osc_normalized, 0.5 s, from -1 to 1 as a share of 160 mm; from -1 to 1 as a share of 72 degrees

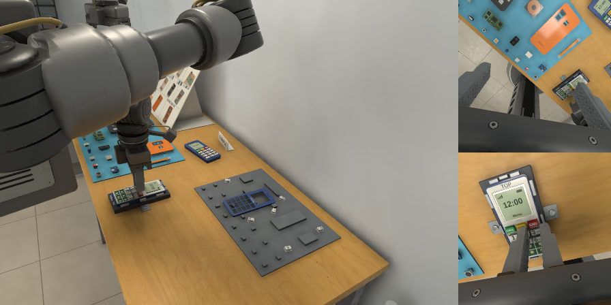R 303 4 911, 0 1 -100, -23 -97 -1, 16. L 380 265 1173, 0 0 -100, 39 -92 0, 110. Base. Camera 48 -606 1384, 58 64 -51, 76 -65 5

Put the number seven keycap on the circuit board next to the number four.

[0.707, -0.198, 0.036, -0.002, 0.001, -0.198, 0.71, 0.000, 0.000, 0.000, 0.000, 0.000, 0.000, -1.00, 0.000, 0.000, 0.000]
